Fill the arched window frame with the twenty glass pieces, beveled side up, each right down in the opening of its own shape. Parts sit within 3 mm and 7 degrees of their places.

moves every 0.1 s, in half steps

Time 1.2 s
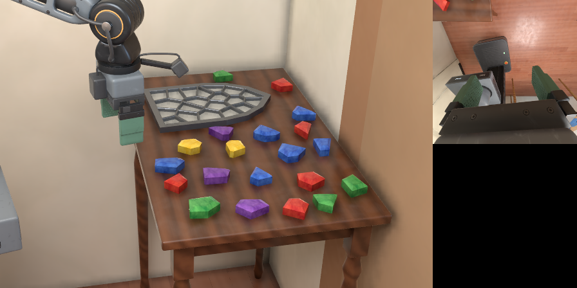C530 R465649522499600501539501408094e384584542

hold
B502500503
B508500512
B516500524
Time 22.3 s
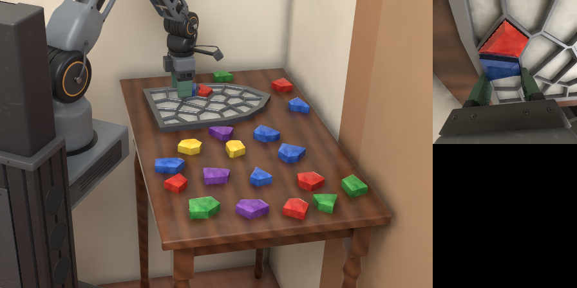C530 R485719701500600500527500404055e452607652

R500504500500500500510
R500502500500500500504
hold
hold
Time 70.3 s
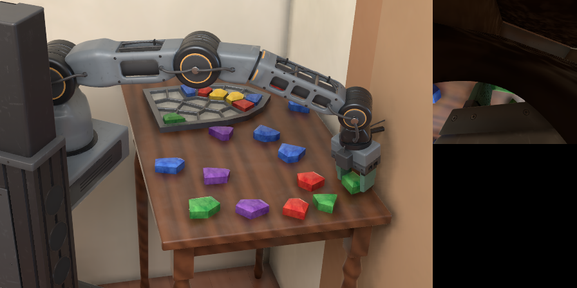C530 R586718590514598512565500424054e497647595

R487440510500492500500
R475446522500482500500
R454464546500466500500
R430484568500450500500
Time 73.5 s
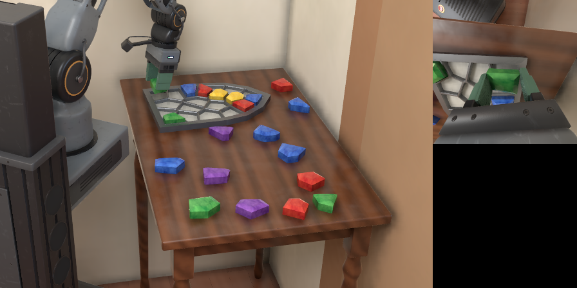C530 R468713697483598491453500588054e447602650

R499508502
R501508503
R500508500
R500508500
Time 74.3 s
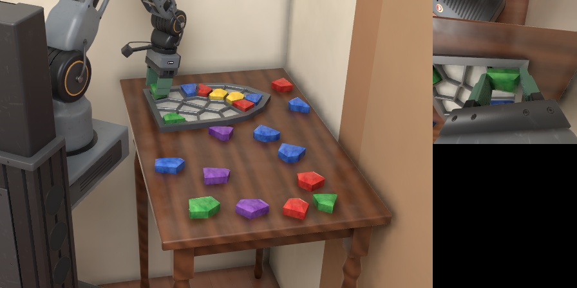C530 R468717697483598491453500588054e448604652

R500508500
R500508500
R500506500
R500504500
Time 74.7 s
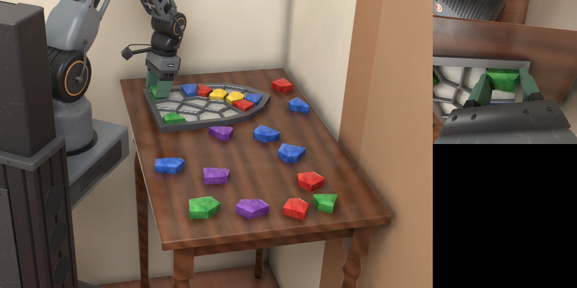C530 R468719697483598491453500588054e448605653

R500502500500500500510
R500502500500500500504
hold
hold
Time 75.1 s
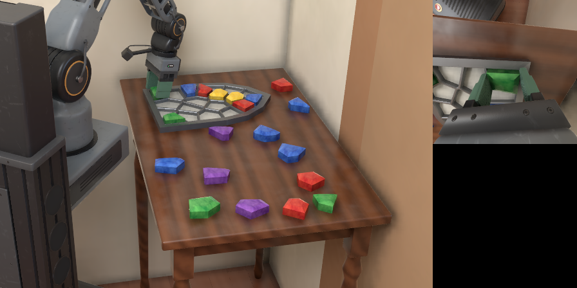C530 R468719697483598491453500588057e448605653

hold
hold
hold
R500494500
R500486500500500500505
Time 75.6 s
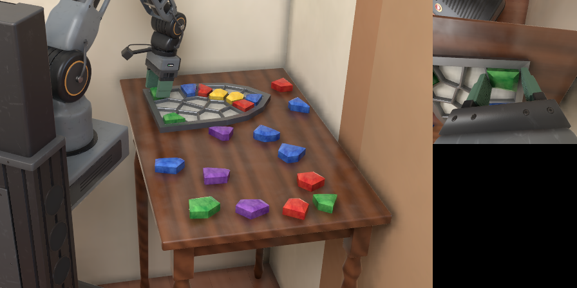C530 R468718698483598491453500588058e448605653

R501468498
R503454493500504500500
R514454478500512500500
R526464459501522498500
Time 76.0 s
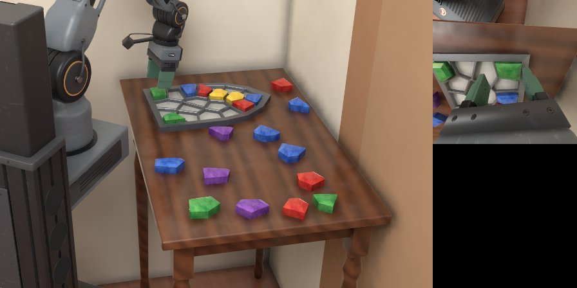C530 R470709694483598492459500591063e446600648

R542478433502536496500
R555490408502548496500
R564498395502554496500
R569500390500558496500
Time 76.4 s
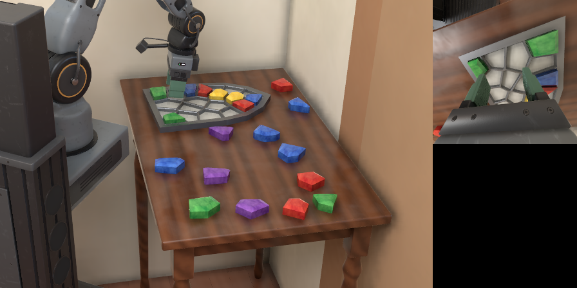C530 R483707674484599500494499600063e449595636

R569502388498560495500
R570502386498560495500
R570500386498558495500
R570500386496558494500
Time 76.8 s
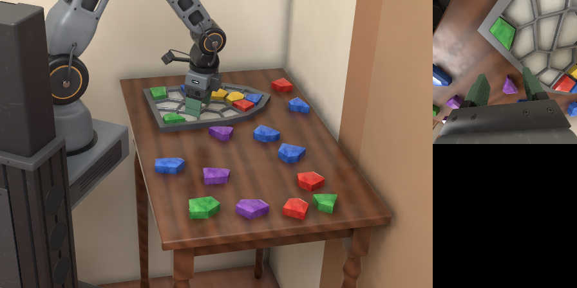C530 R498707650489599505538500592063e453593624

R570500386496560494500
R571500385496560494500
R573500385495558496500
R573500385493560495500
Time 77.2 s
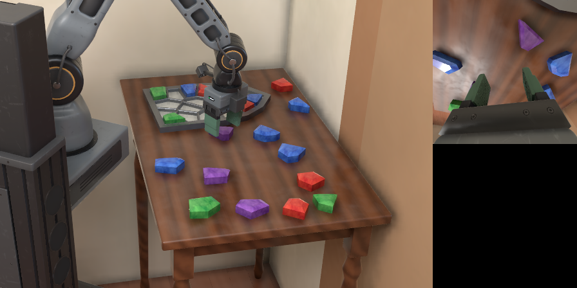C530 R513707625494600506575500566063e458593614

R571502385493560495500
R571500385493560497500
R571500385494560498500
R571500385494558498500
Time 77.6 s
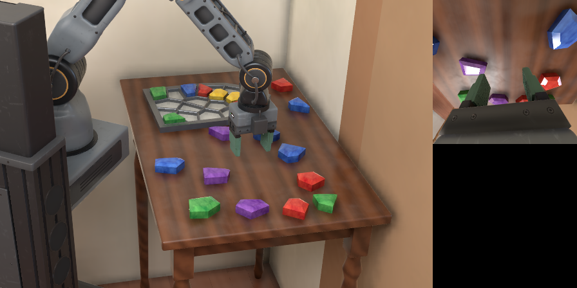C530 R528707600499600504596500527063e466598604

R571500385494558499500
R571500385492560499500
R568500388494558498500
R561500398496552498500
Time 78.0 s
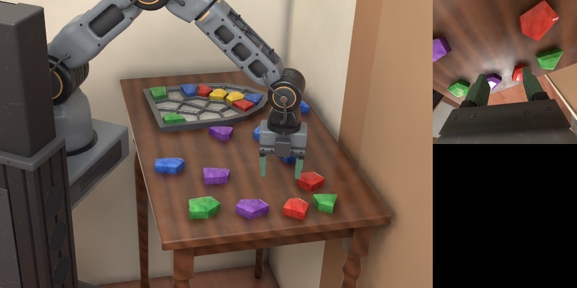C530 R541707579500600501599500489063e474606594

R549502421498540499500
R536504446498528499500
R521510472498516499500
R508520491
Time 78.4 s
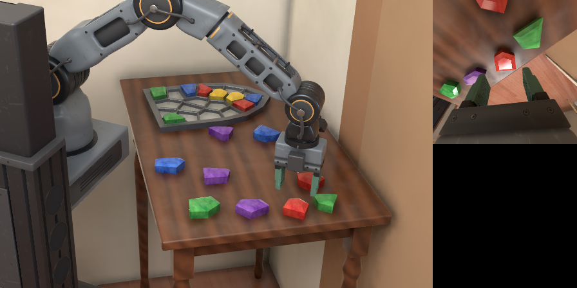C530 R549708566500600500594500466063e480614588

R503530499
R500534500500500500500
R500526500
R500516500
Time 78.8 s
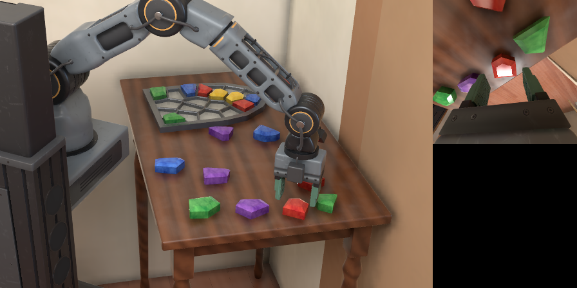C530 R549715566500600500594500466063e482617587

hold
hold
hold
R500508500
R499516502
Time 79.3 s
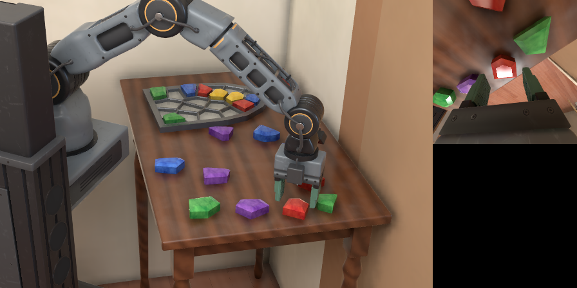C530 R549716566500600500594500466063e482617587

R499522502500502500500
R500524500
R500520500
R500512500500500500478
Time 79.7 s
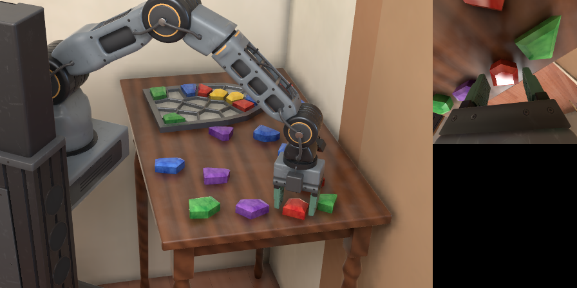C530 R549721566500600500594500465063e484620586

hold
R502502501
hold
R500500500
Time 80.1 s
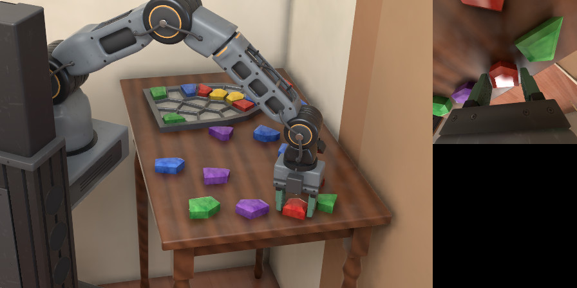C530 R549721566500600500594500465055e484620586

hold
hold
hold
R500498500500500500492
R500492500
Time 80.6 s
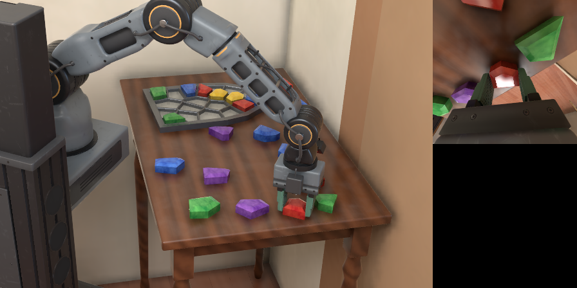C530 R549721566500600500594500465048e484620586

R500482500
R500464500
R498446504
R496440514500508500500
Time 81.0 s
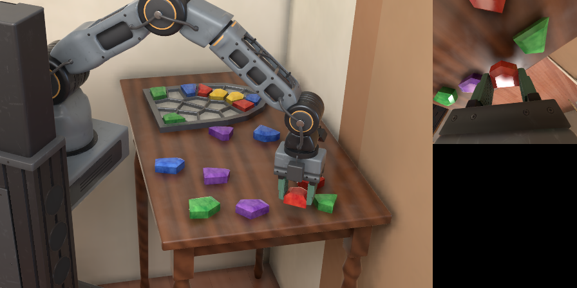C530 R549712566500600500594500465048e482616587

R493446532500520500500
R488464564500540500500
R481484596500558500500
R478496619500572500500
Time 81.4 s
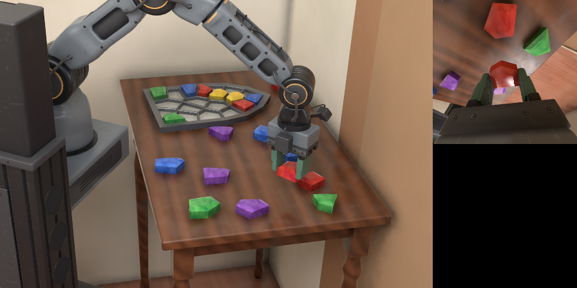C530 R546706583500600499576499435048e477609594

R475498631503580499500
R472500636503584499500
R472500636503584499500
R474500637502584501500
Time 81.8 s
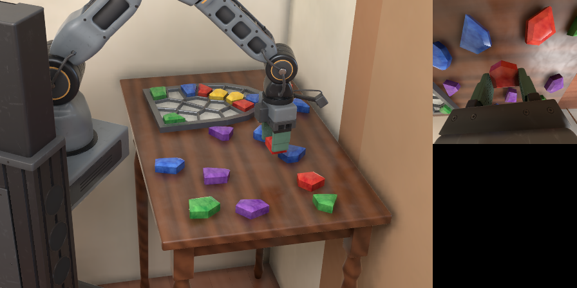C530 R540706612500600499523499403048e473604607

R474498637502586501500
R473500639503586499500
R472500638503584499500
R474500637503584499500
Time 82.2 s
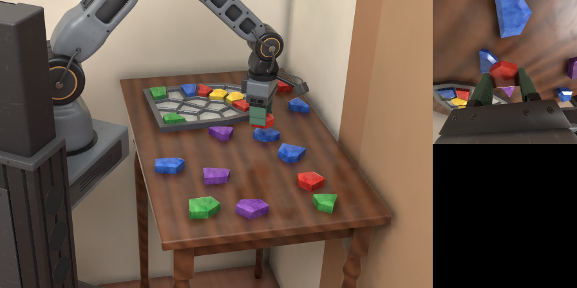C530 R534706642500600499460499408048e470603620

R474500637503584499500
R474500637502586501500
R473498639502586501500
R475498639503584499500
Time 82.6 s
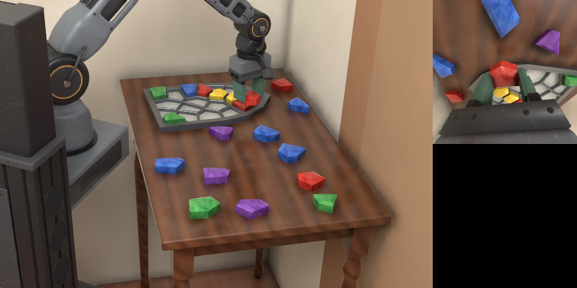C530 R529706668500600499417499444048e469606633

R474500637503584499500
R475506635503584499500
R475514629502580501500
R480524607502564501500
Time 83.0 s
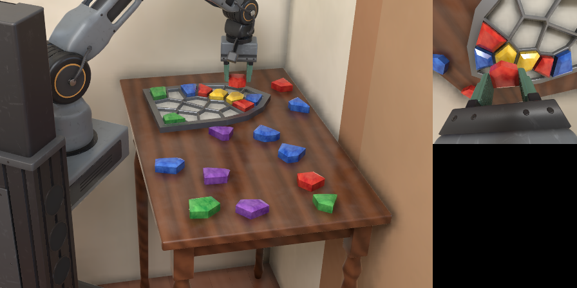C530 R522708699500600499400500508048e468614648

R486530579503548499500
R494524545503528499500
R498514519500512500500
R500506504500504500500
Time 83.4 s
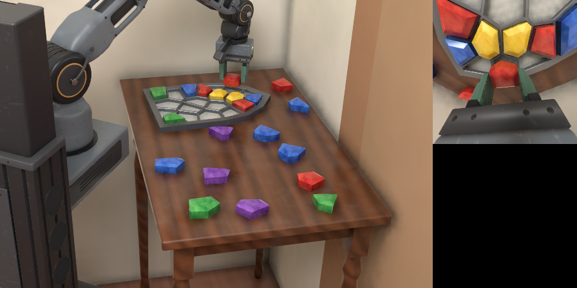C530 R520712708500600500404500526048e468622654

hold
hold
hold
R500504500
R500508500
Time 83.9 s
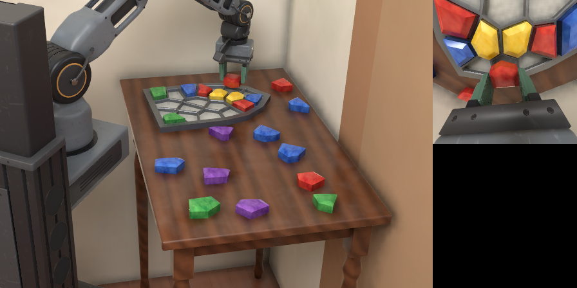C530 R520713708500600500404500527048e468622654

R500510500
R500508500
R500508500
R500508500
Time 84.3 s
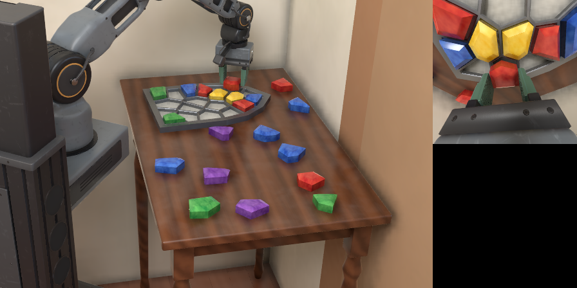C530 R520715708500600500404500527048e469623655

R500508500
R500508500
R500508500
R500508500
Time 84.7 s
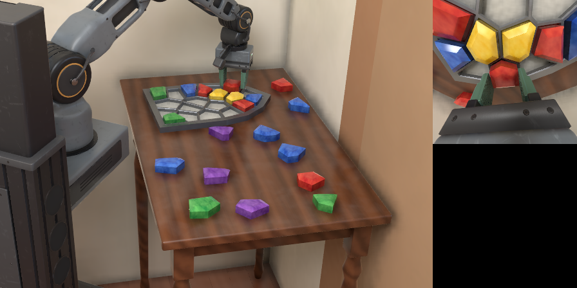C530 R520717708500600500404500527048e469624655

R500508500
R500508500
R500508500
R500508500
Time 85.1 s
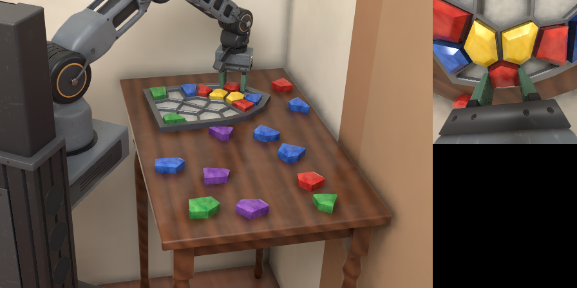C530 R520719708500600500404500527048e469625656

hold
R500504500500500500510
R500502500500500500505
hold
hold
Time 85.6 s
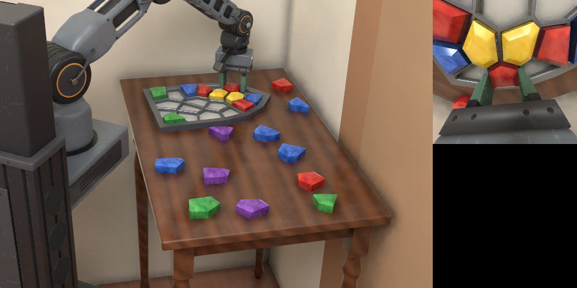C530 R520720708500600500404500526050e470625656

hold
hold
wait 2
R500494500
R500484500500500500514
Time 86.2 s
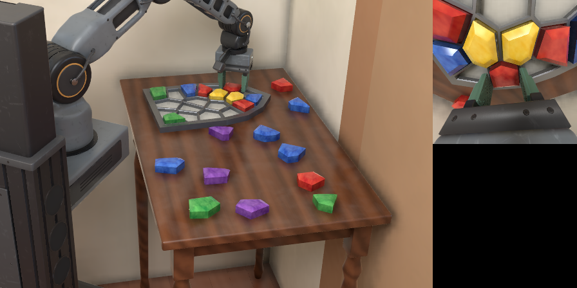C530 R520719708500600500404500527053e470625656

R499468497
R498454490
R496456470500502500500
R491468444
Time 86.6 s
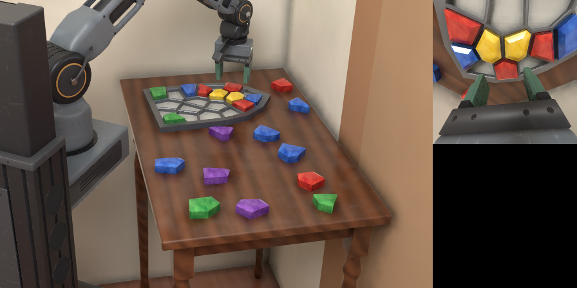C530 R520711703500600500404500527067e467619653

R486482411500504500500
R480494385500504500500
R477500371499506502500
R479502367499506502500
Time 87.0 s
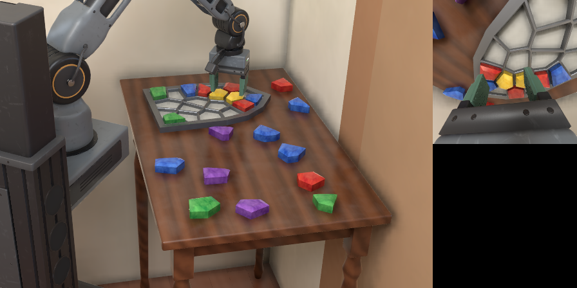C530 R516709678500600500405500531067e464606640

R479506367500504500500
R478512373500504500500
R483522397497504501500
R488528425497504501500
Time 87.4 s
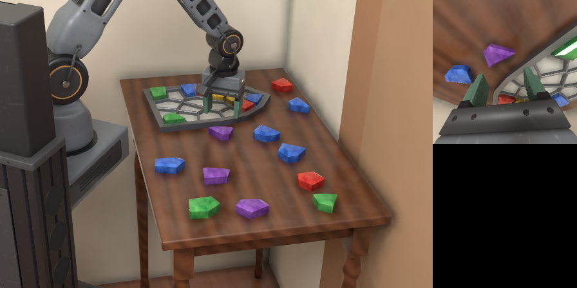C530 R512712654500600500406500534067e461598628

R494524458
R497514481
hold
hold
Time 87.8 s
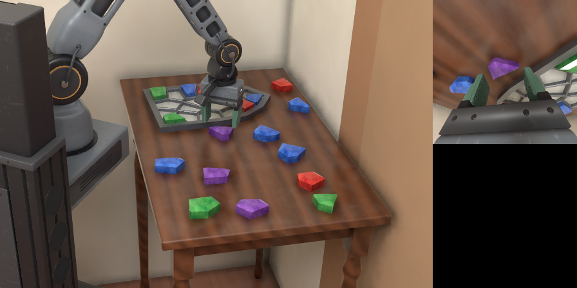C530 R511715650500600500406500534067e463599626

R500500500
hold
R500502500
R500508500
R500514500
R498520499
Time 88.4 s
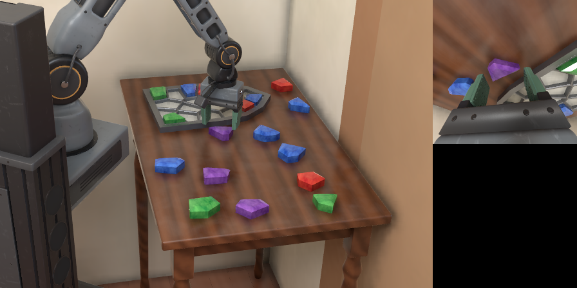C530 R511717650500600500406500534067e464599627

R498522499
R500518500
R502510501500500500484
R500504500
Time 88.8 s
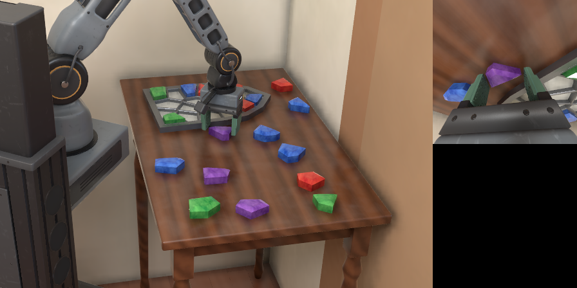C530 R511720650500600500406500534067e466601628

hold
hold
hold
hold
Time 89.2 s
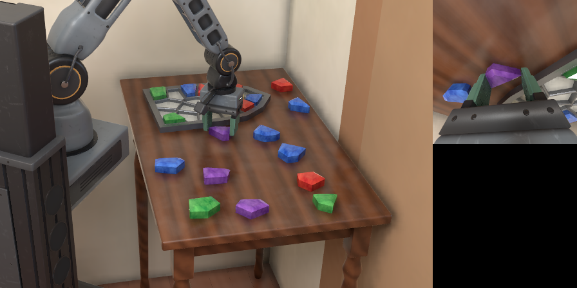C530 R511721650500600500406500534058e466601628

hold
R499494502500500500492
R499484502
R500466500
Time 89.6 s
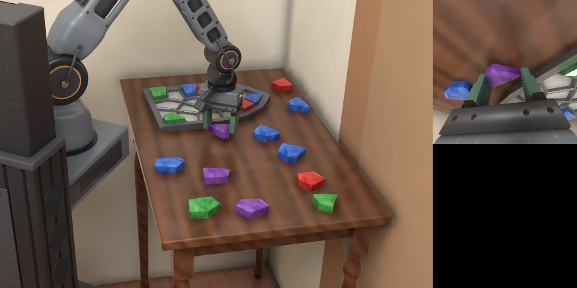C530 R511719650500600500406500534058e465601628

R500450500
R499444508
R499448523500498500500
R497466553
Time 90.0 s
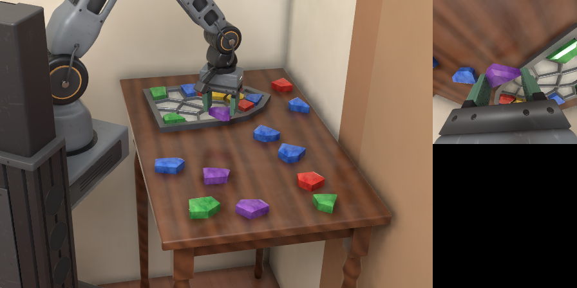C530 R511707654500600500406500534058e458596625

R495482583500498500500
R492494610500496500500
R490498624500494500500
R490500631
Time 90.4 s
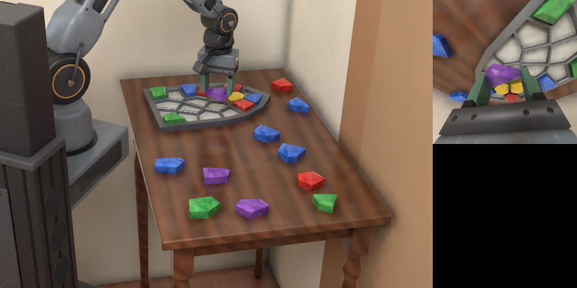C530 R509706674500600499405500531058e458599635

R491500633502496501500
R491500629502494501500
R492500621
R493500597503496499500
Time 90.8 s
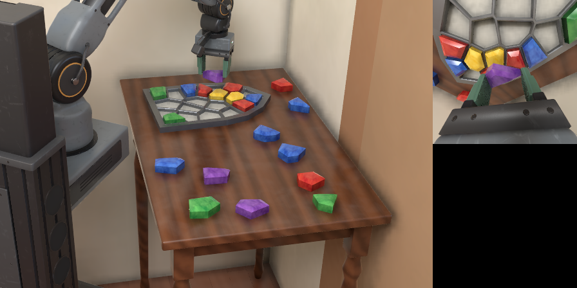C530 R506706705500600499404500528058e459609649

R496500570
R498506540
R499514517
R500522504
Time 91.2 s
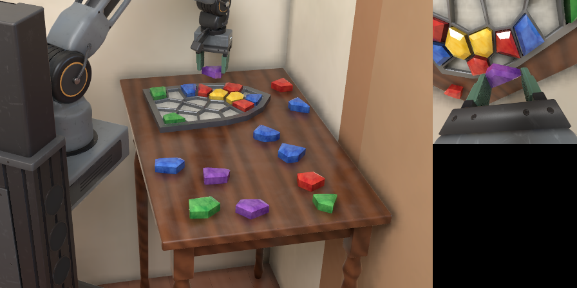C530 R506708712500600500404500527058e460614655

R500526500
R500522500
R500512500
hold
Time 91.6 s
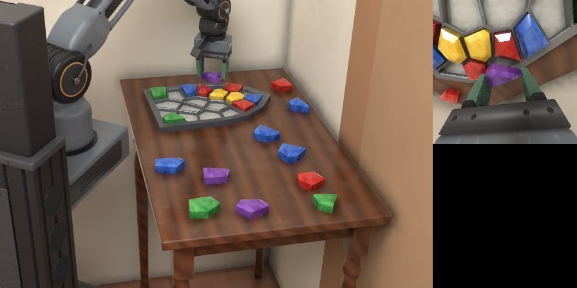C530 R506712712500600500404500527058e461616656

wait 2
R501502498
R501506498
R500508500
R500510500
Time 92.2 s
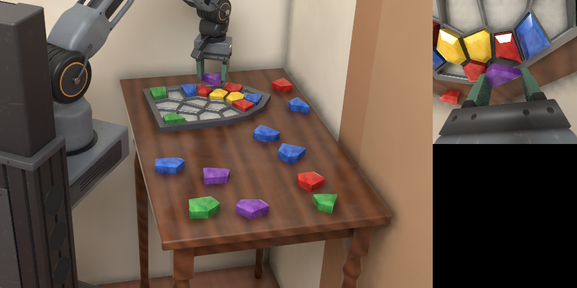C530 R506713712500600500404500527058e461616656

R500510500
R500508500
R500508500
R500508500
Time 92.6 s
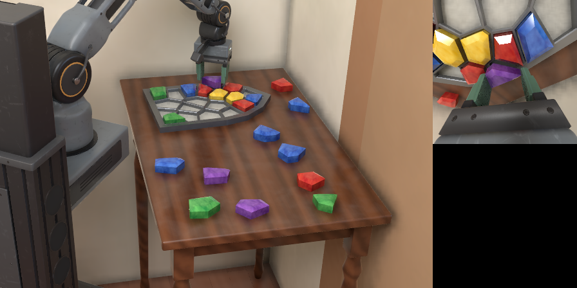C530 R506715712500600500404500527058e462618657

R500508500
R500508500
R500506500
R500504500
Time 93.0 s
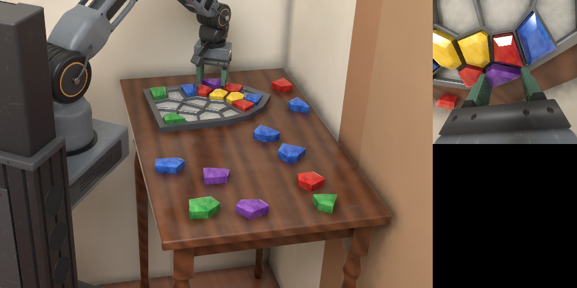C530 R506717712500600500404500527058e462618657

R500502500500500500510
R500502500500500500504
hold
hold
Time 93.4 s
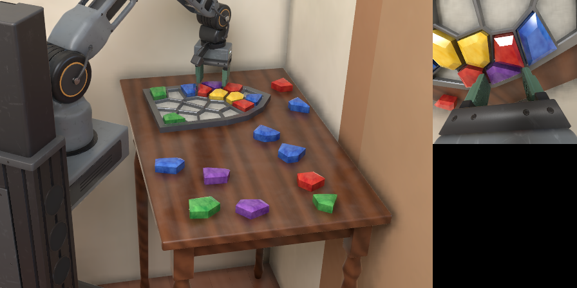C530 R506717712500600500404500527065e462619657

hold
hold
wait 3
R500496500
R501488498500500500497
